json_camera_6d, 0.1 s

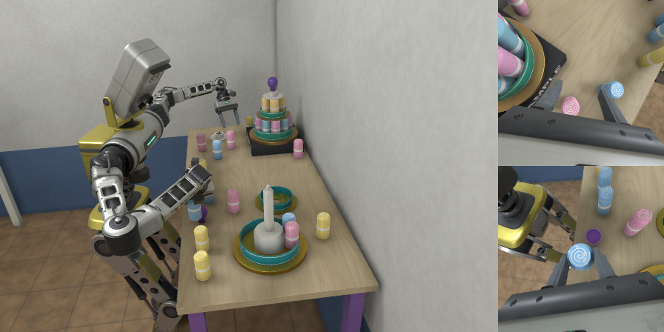R -195 115 1337, -21 39 89, 92 -23 32, 44. L -90 -213 1943, 28 96 2, -88 26 -40, 68. Base. Camera 1707, -5 -87 -48
{"right": {"position": [-0.195, 0.115, 1.337], "rotation": [-0.327, -0.891, 0.315, 0.920, -0.225, 0.320], "gripper": 0.044}, "left": {"position": [-0.090, -0.213, 1.943], "rotation": [0.392, -0.101, -0.915, -0.875, 0.265, -0.404], "gripper": 0.068}, "base": [0.000, 0.000, 0.000]}

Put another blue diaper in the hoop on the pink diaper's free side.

{"right": {"position": [-0.170, 0.101, 1.297], "rotation": [-0.258, -0.906, 0.335, 0.953, -0.183, 0.240], "gripper": 0.041}, "left": {"position": [-0.100, -0.223, 1.976], "rotation": [0.406, -0.087, -0.910, -0.867, 0.279, -0.414], "gripper": 0.068}, "base": [0.000, 0.000, 0.000]}
